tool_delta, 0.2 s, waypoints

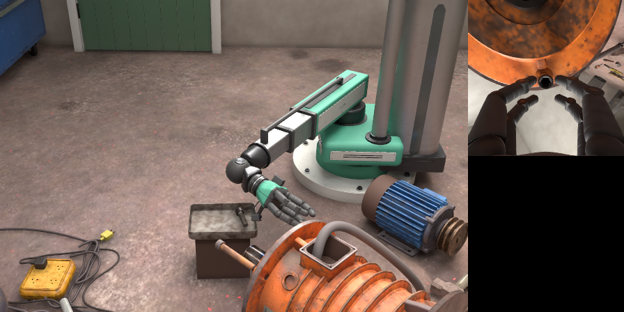R 173 877 1153, 68 15 -72, 55 54 64, 28, tips 19 -22 146, 18 22 147, -18 22 146, -18 -22 147. Camera 1184, 0 51 86, 100 1 0

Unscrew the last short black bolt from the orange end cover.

R500495501501498529492t500504500i500495500m500496500r500505500
